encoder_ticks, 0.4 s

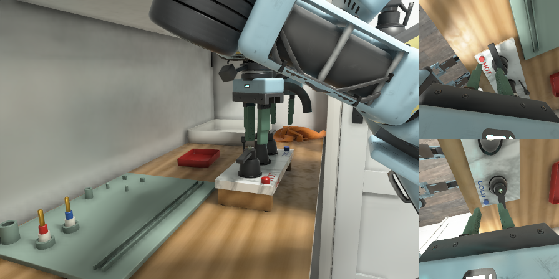R joints 141 39 -86 125 113 -94 -5, 369 -133 157, 0 0 -100, 100 6 0, 38. L joints 150 39 -95 127 -63 88 -38, 363 134 160, 1 1 -100, 82 -57 0, 32. Torso joints 359. Base. Camera 179 714 287, 44 -87 -21, -89 -44 -3
3657,2488,1070,3474,3339,973,1990,38,3758,2490,972,3489,1327,3053,1612,32,359,0,0,2048

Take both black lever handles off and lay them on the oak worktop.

3646,2424,1059,3392,3318,973,1968,42,3763,2472,943,3445,1318,3043,1951,32,359,0,0,2048
